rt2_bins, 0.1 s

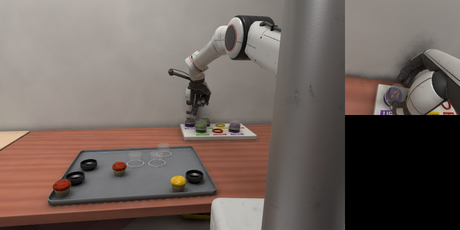R 941 185 888, 9 11 -99, 96 -28 6, 54, tips 22 29 177, 34 104 178, 9 104 178, -14 57 91, -31 55 82. Base. Camera -215 249 1143, 97 2 -22, 3 -100 0

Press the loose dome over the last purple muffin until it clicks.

0 128 128 133 128 128 128 155 128 128 128 128 128 128 128 128 128 128 128 129 128 128 128 128 128 128
